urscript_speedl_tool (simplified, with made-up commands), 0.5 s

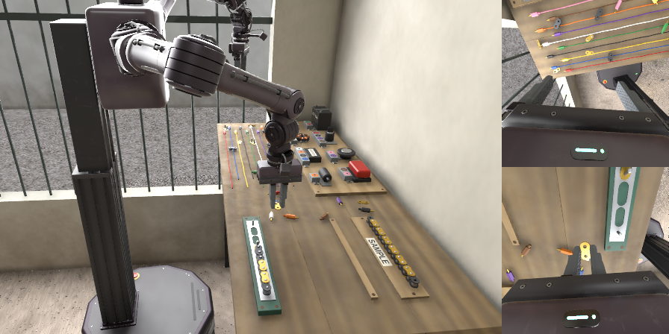R 84 523 857, 1 100 0, -99 1 -16, 15. L -34 306 1482, 0 100 0, -17 0 -99, 110. Base. Camera 596, 1 44 90, 100 -2 0

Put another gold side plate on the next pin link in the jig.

right: speedl(in_tool([0.216, 0.104, 0.003, -0.01, 0.00, 0.07]), a=5)
right: rq_move(255)
left: speedl(in_tool([0.000, 0.001, 0.000, 0.00, 0.00, 0.00]), a=5)
left: rq_move(0)
set_base([0.000, 0.000, 0.000])
